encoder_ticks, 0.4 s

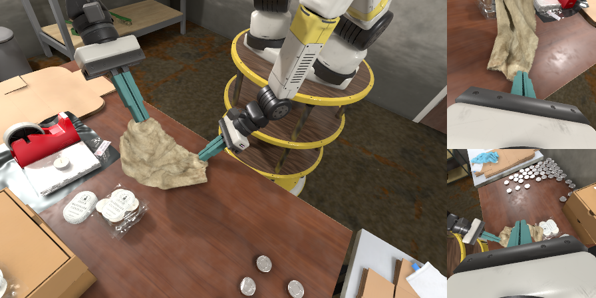R joints -16 56 -47 70 72 84 60, 749 -80 244, 11 66 -74, 99 -16 0, 1. L joints -10 53 -4 127 154 39 -7, 591 -22 18, 52 -43 -74, -63 -78 0, 2. Camera 974 244 586, -59 -31 -75, -59 80 13
1861,2684,1510,2843,2863,3000,2735,1,1930,2650,2003,3497,3805,2491,1965,2

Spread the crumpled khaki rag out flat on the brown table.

1861,2684,1510,2844,2863,3000,2734,1,1930,2600,2006,3509,3788,2448,1980,3
